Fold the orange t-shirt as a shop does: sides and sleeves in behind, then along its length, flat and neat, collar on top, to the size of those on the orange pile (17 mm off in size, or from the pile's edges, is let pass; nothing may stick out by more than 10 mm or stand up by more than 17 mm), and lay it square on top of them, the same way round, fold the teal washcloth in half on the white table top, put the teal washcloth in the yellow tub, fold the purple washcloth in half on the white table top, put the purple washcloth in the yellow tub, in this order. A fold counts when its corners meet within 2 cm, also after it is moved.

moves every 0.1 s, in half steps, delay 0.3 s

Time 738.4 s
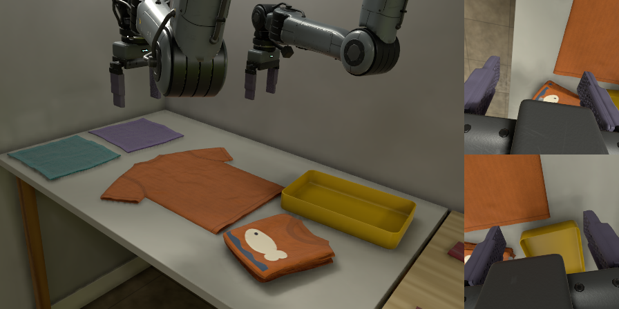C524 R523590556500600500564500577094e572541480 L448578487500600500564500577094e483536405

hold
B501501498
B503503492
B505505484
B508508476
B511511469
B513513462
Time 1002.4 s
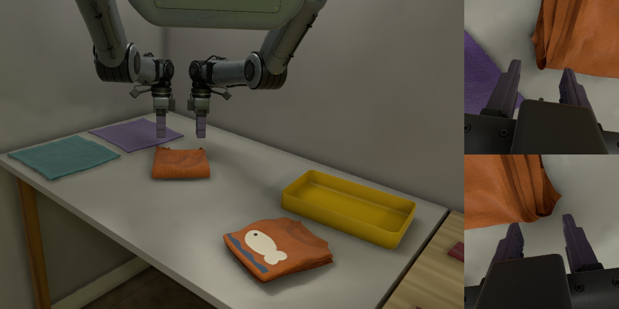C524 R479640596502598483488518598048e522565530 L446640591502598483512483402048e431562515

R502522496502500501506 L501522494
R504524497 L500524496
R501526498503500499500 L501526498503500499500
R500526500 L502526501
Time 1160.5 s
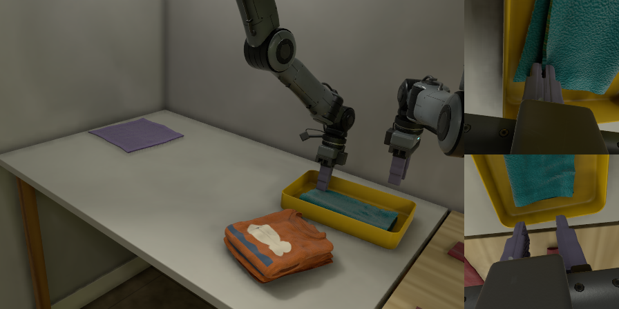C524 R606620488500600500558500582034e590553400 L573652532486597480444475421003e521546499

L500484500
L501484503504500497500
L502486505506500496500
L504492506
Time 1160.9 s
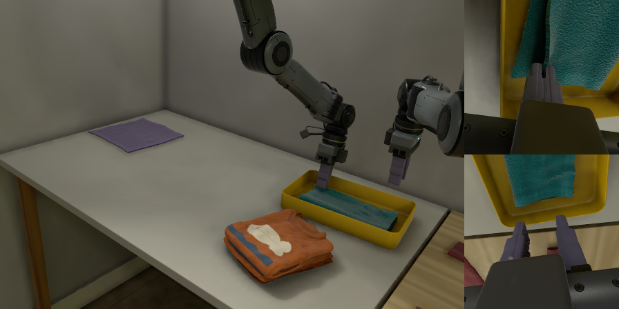C524 R606620488500600500558500582034e590553400 L572650532486597480444475421003e519547498

L507494508505500496500
L507496508505500496500
L503502504506500496500
L505502507506500496500
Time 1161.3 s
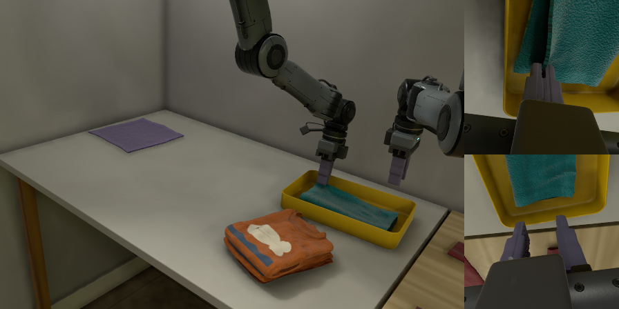C524 R606620488500600500558500582034e590553400 L573647533489598484443480420003e516549495

L505500507506500496500
L504500506505500496500
L503502504505500496500
L503502504505500496500
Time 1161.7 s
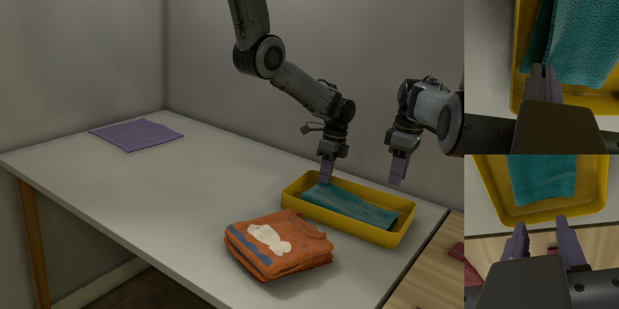C524 R606620488500600500558500582034e590553400 L574647535491599487443484419003e515549495

L504500505504500497500
L503500504503500499500
L501500503
hold
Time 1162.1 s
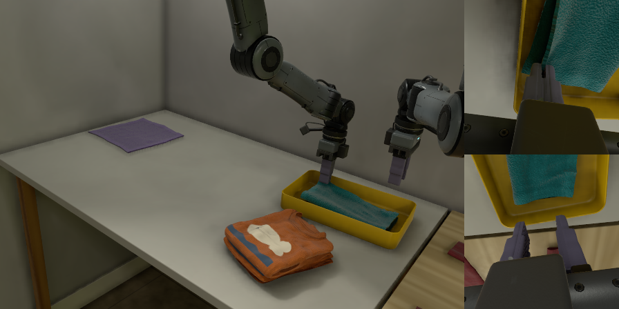C524 R606620488500600500558500582034e590553400 L575647535494599490443489419003e513550494

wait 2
L500502500503500499500
L501504503
L501508503504500497500
L502510501
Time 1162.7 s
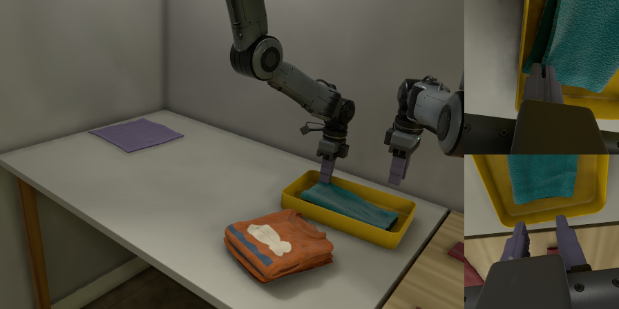C524 R606620488500600500558500582034e590553400 L575647536494599491442489419003e513550494

L500510500504500497500
L502510501505500496500
L500512500
L498512499503498499500
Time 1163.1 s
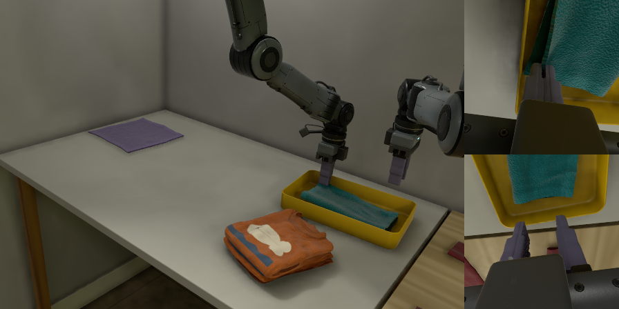C524 R606620488500600500558500582034e590553400 L575649536495600493442492419003e513550494

L500510500
L499508497501500498500
hold
hold
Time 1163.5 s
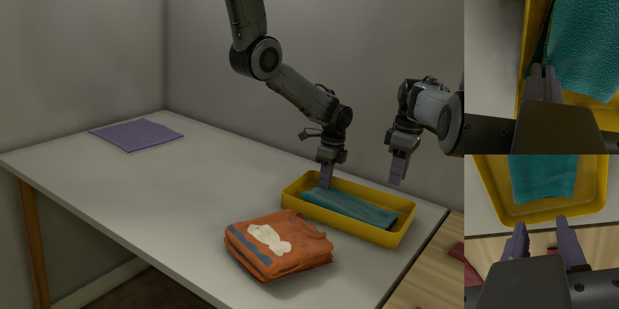C524 R606620488500600500558500582034e590553400 L575652536497600496443495418003e513550494

hold
L500500500500500500510
L500500500500500500508
hold
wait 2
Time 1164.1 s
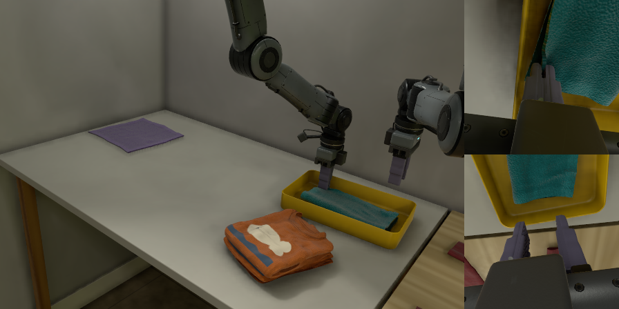C524 R606620488500600500558500582034e590553400 L575652536497600496443495418003e513550494

hold
hold
hold
hold
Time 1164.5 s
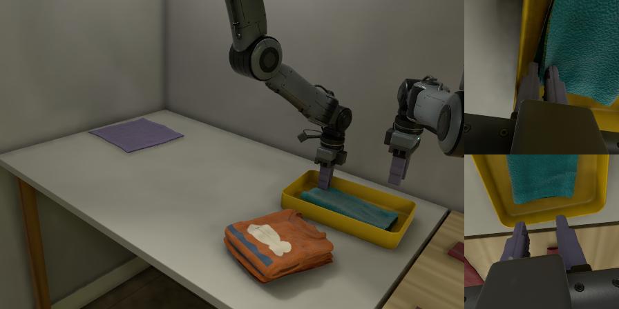C524 R606620488500600500558500582034e590553400 L575652536498600496443495418011e513550494

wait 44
L498498499
L498496499
L498494499
L501488498
L499482497
L498476499
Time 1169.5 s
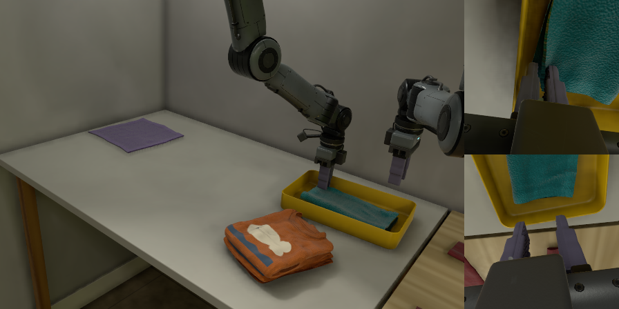C524 R606620488500600500558500582034e590553400 L575651536498600496443495418011e512550493

L498472499
L499474497
L498486499
hold
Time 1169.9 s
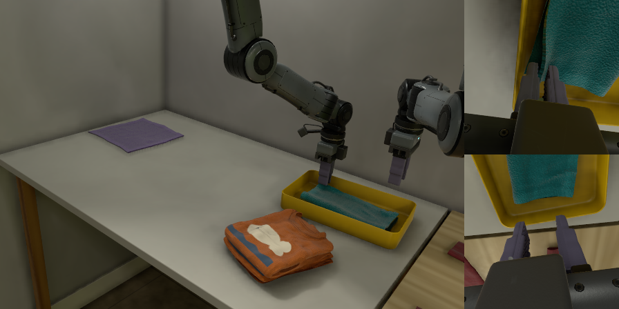C524 R606620488500600500558500582034e590553400 L575646535498600496443495418011e509551491

L500500500
hold
L500500500500500500489
L499504502
L497508501503500499500
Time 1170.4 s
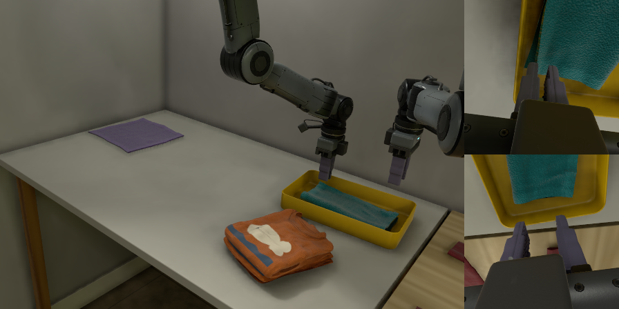C524 R606620488500600500558500582034e590553400 L574644535498600496443495418011e508551491

L497512501
L496516500503500499500
L499516502
L501516503501500498500
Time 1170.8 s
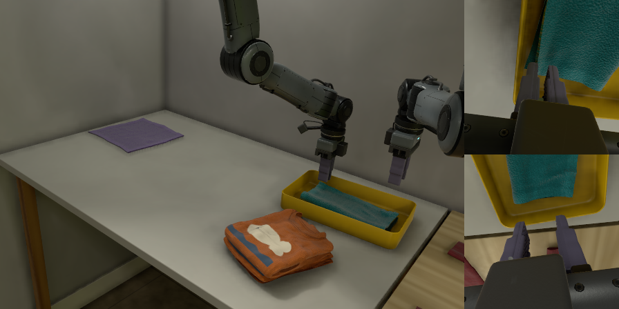C524 R606620488500600500558500582034e590553400 L574646535498600497443496418000e508551491

L503516504501500498500
L504514505503500499500
L503508504
hold
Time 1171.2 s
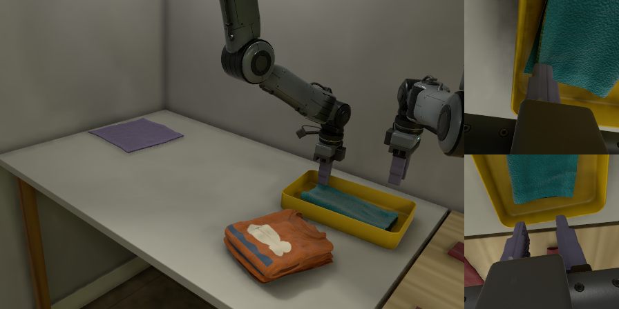C524 R606620488500600500558500582034e590553400 L574649536499600498443498418000e509551492

hold
hold
L502504501
L501510503
L503510504
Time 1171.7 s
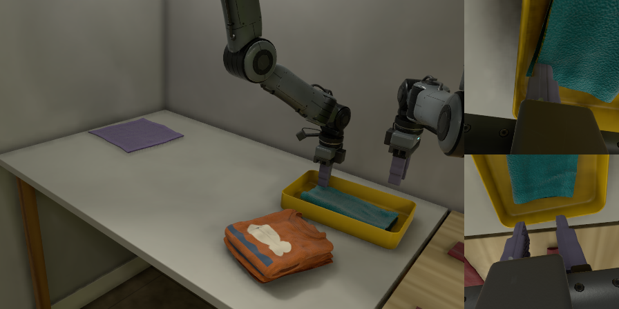C524 R606620488500600500558500582034e590553400 L574651536499600499443498418000e510551493

L503508504
L502508501
L500508500
hold
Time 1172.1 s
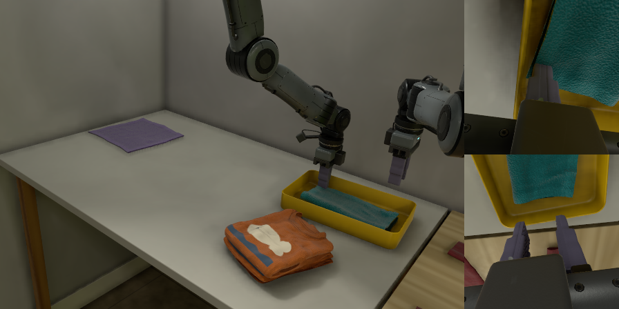C524 R606620488500600500558500582034e590553400 L575653537499600499443498418000e511550494

L500500500
hold
hold
hold
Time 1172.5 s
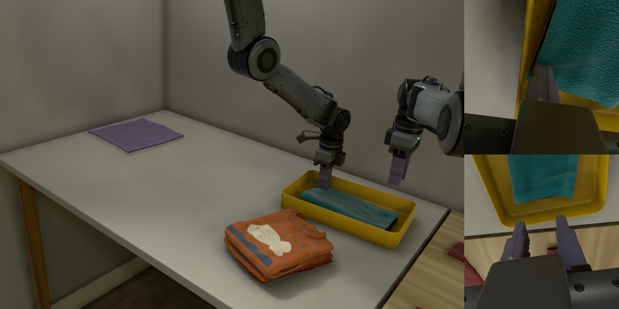C524 R606620488500600500558500582034e590553400 L575653537499600499443498418000e512550494

hold
hold
hold
hold
L498502499
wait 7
L498500499
L499494497
L497486496
L496476495
L495468493
L494464490
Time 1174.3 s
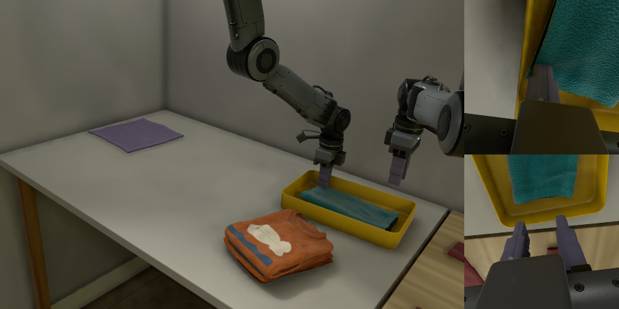C524 R606620488500600500558500582034e590553400 L575652537499600499443499418000e511550494

L494466490498502499510
L493468487501502498500
L491470487503500499514
L489476486
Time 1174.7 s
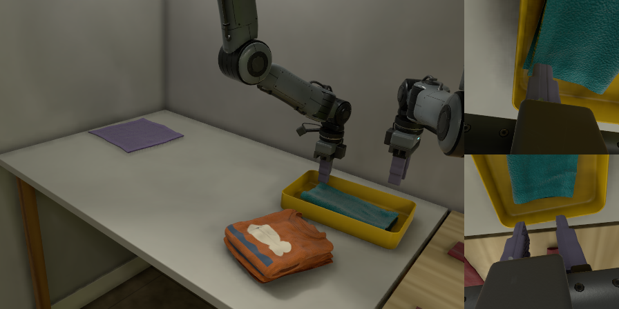C524 R606620488500600500558500582034e590553400 L573645535499600499442498418000e505552489

L495482488501500498500
hold
hold
hold
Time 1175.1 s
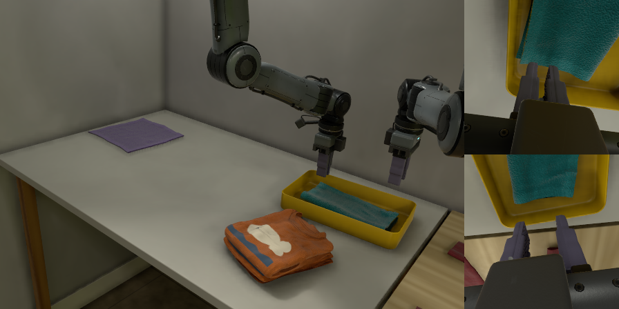C524 R606620488500600500558500582034e590553400 L572639532500600500442500418014e500553487

L500500500
L498498499500500500504
L496486495
L492474494500500500511
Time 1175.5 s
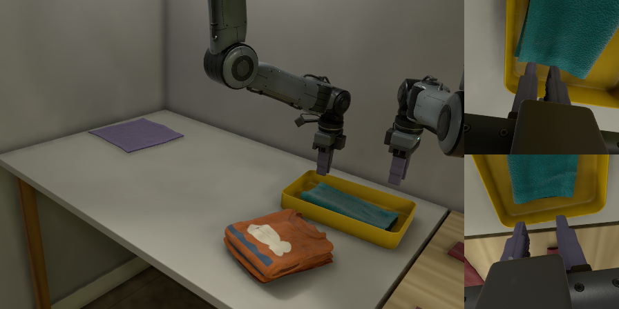C524 R606620488500600500558500582034e590553400 L571638532500600500442500419014e499553486

L488460489
L486452484500500500513
L487450482
L486452484499500502504
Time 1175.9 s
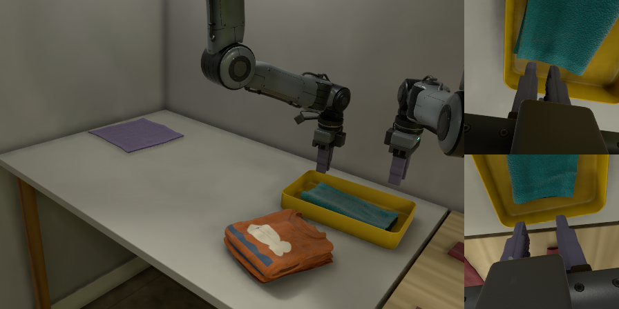C524 R606620488500600500558500582034e590553400 L570635531501600500442501418019e497553485

L488458487
L491466491
L496482495
L498496499
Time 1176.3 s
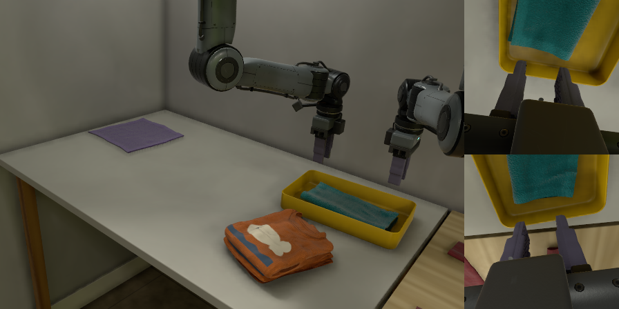C524 R606620488500600500558500582034e590553400 L567623527500600500442500418036e490553481

hold
hold
B502501505
B508504519
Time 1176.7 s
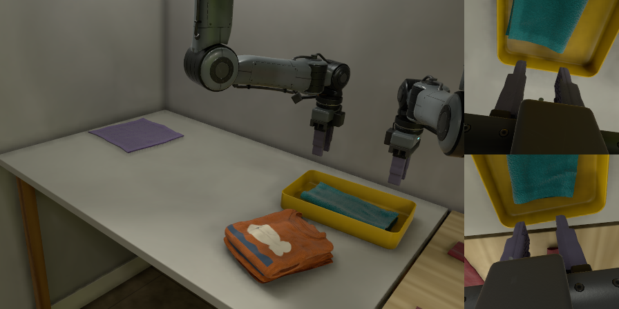C524 R606620488500600500558500582034e590553400 L566620526500600500442500418036e489553480

B514507534
B516508540
B513506532
B506502515
B501500503
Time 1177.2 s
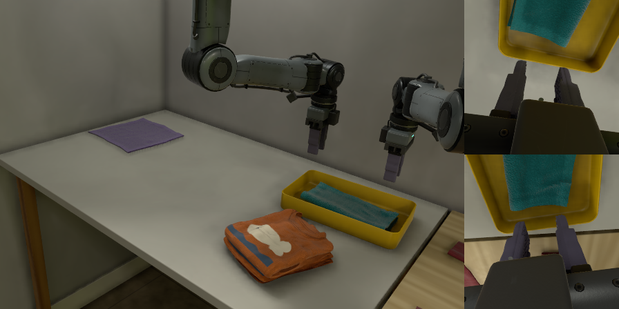C524 R604620495500600500553500585034e593553406 L562620531500600500447500415036e487553481

B500500500
B501501503
B502501505
B503501507
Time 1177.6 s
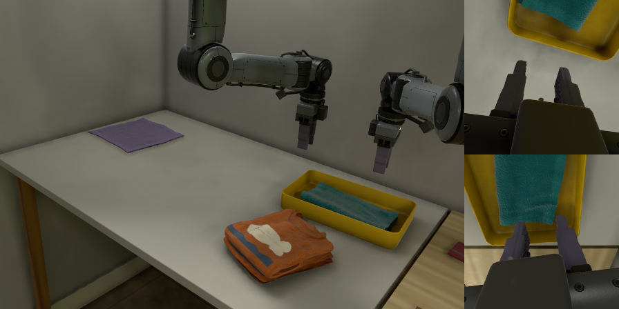C524 R601620503500600500548500588034e596553414 L557620536500600500452500412036e485553482

B503501508
B504502509
B505502510
B505502512
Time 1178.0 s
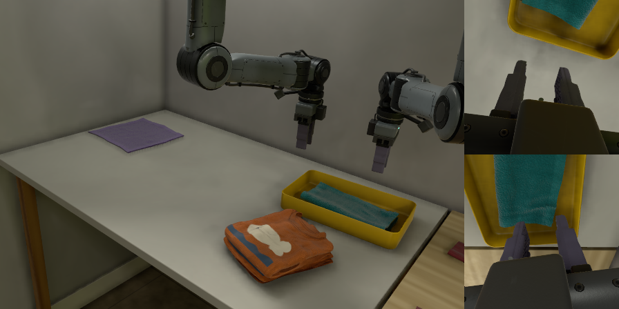C524 R600620505500600500547500588034e596553415 L556620537500600500453500412036e485553482

B505503513
B506503514
B506503515
B506503516
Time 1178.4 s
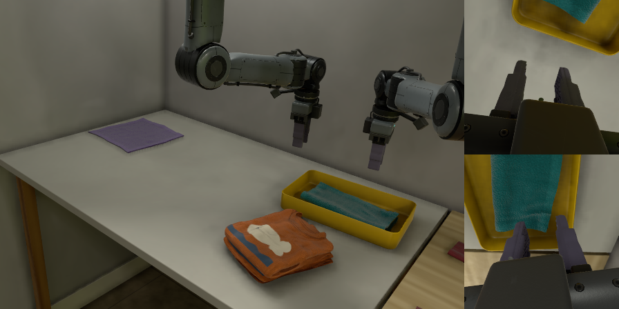C524 R599620509500600500544500590034e597553419 L553620540500600500456500410036e484553483

B506503516
B507503516
B507503517
B507503517
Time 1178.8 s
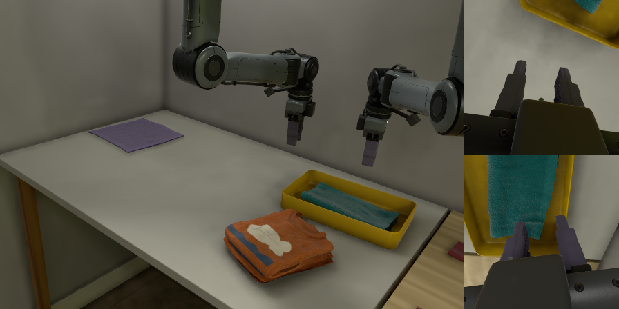C524 R596620515500600500540500592034e598553425 L549620544500600500460500408036e482553483

B507503517
B507503517
B507503517
B507503517
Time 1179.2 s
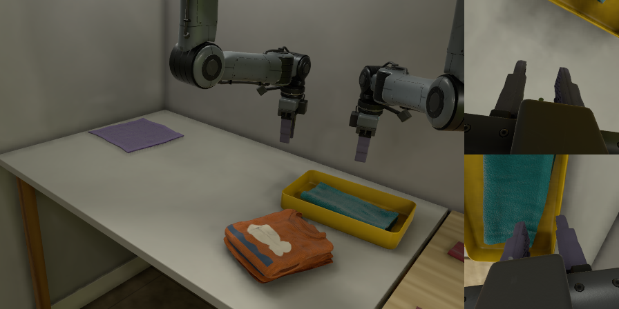C524 R592620521500600500535500594034e600553432 L544620548500600500465500406036e481553484

B507503517
B507503516
B506503515
B506503514
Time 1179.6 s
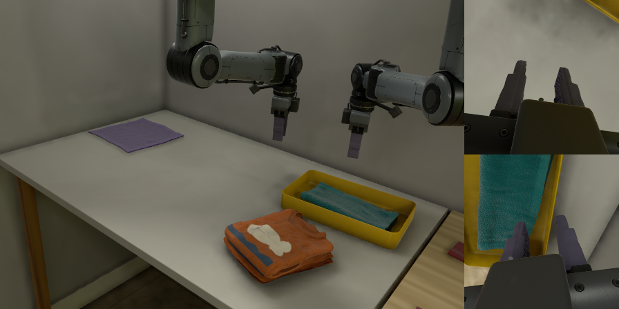C524 R588620527500600500530500595034e601553438 L539620551500600500470500405036e479553484

B505503514
B505502513
B505502511
B504502510
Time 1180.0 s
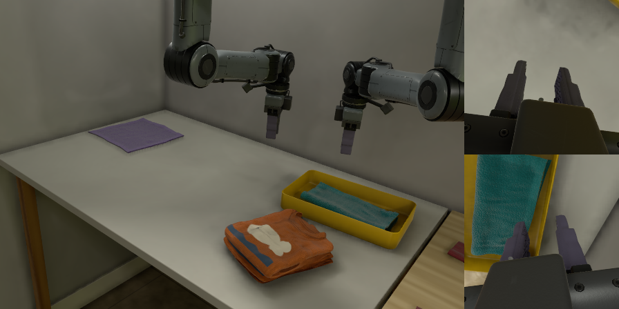C524 R585620533500600500526500597034e601553445 L534620554500600500474500403036e478553484

B504502509
B503501508
B503501506
B502501505
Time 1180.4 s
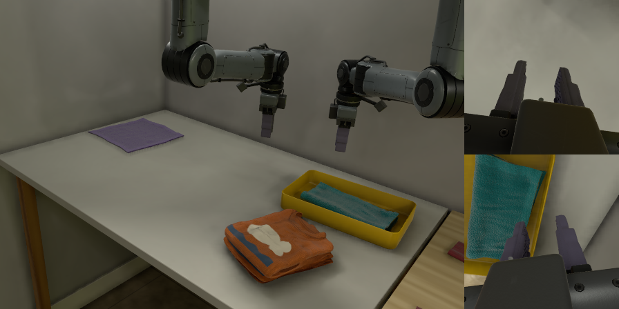C524 R582620537500600500522500598034e601553449 L530620556500600500478500402036e476553484

B501501503
B501500502
hold
hold
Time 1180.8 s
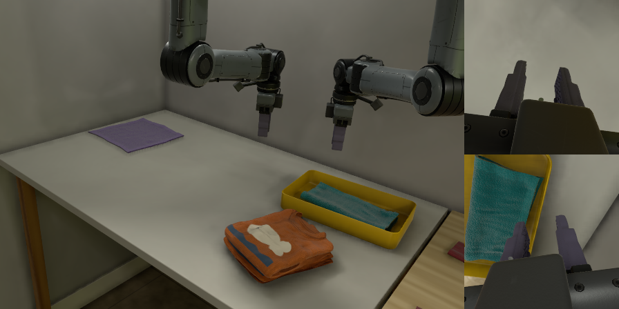C524 R580620539500600500520500598034e601553452 L528620558500600500480500402036e476553484

hold
hold
hold
hold
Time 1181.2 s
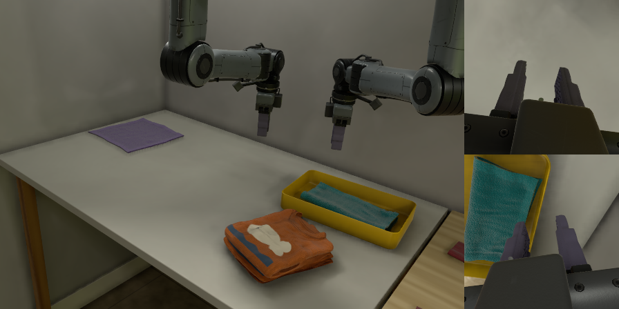C524 R580620539500600500520500598034e601553452 L528620558500600500480500402036e476553485

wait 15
B501501502
B501502505
hold
hold
hold
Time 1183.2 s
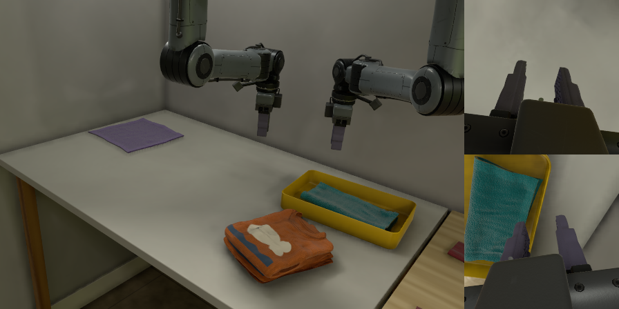C524 R579620539500600500520500598034e601553453 L528620558500600500481500402036e476553485

hold
hold
hold
hold
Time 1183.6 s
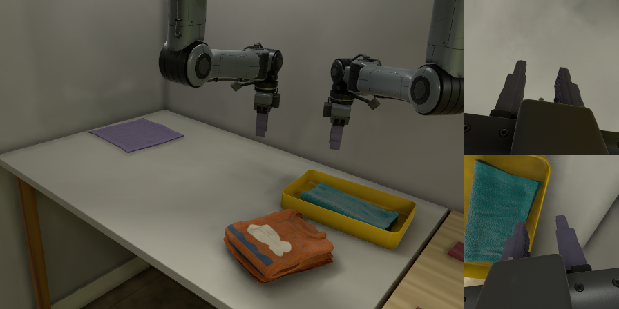C524 R579620540500600500519500598034e601553453 L527620558500600500481500402036e475553484

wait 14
B500504508
B500511523
B499519539
B498526552
B498531561
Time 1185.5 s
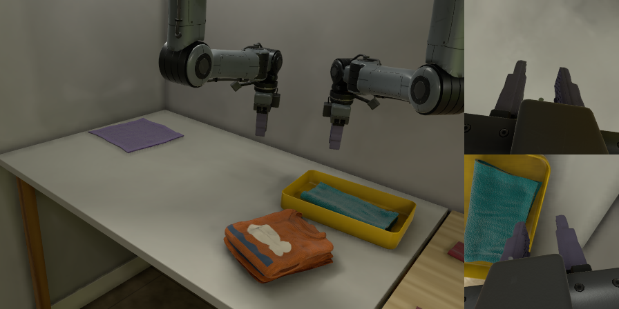C524 R578620540500600500518500598034e600553454 L526620558500600500482500402036e474553484

B498533566
B498532565
B498529559
B498524548
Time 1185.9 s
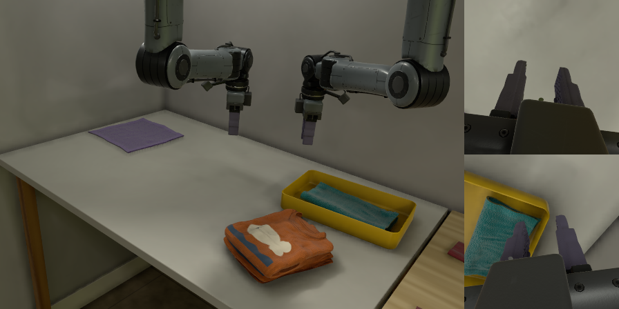C524 R551620548500600500501500600034e587553468 L497620556500600500499500400036e458553472

B499516534
B499508517
B502501509
B510496515
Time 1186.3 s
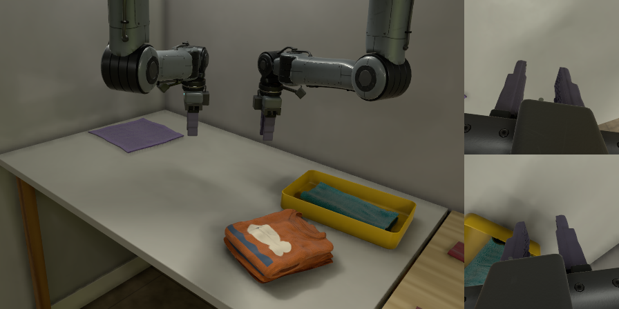C524 R527620550500600500485500599034e577553476 L472620550500600500515500401036e448553463

B520494530
B529493546
B536491558
B540490565
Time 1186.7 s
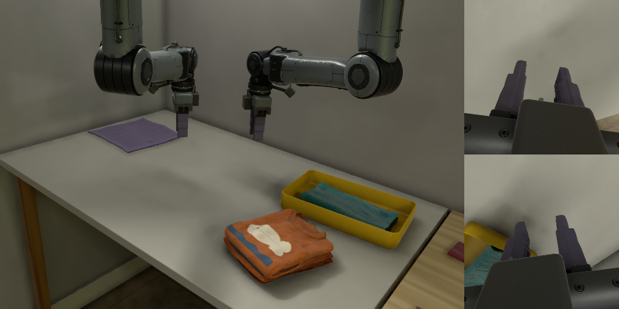C524 R522620551500600500480500598034e575553480 L467620548500600500520500402036e447553461

B542490568
B542491568
B539491564
B533492555
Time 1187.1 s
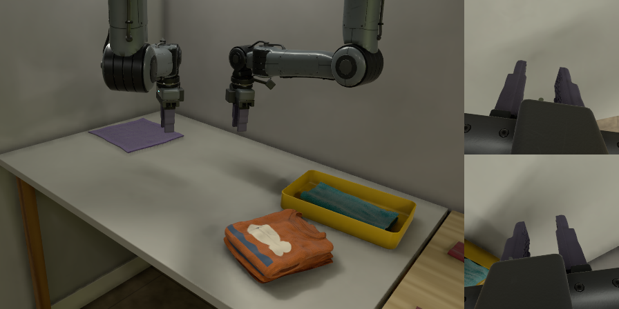C524 R508620568500600500464500593034e572553507 L454620556500600500536500407036e449553466

B526493543
B517495529
B508498513
hold
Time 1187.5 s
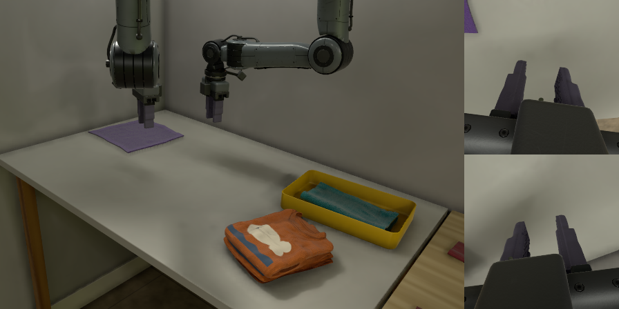C524 R486620585500600500445500584034e561553540 L436620562500600500555500416036e450553473

hold
hold
hold
hold
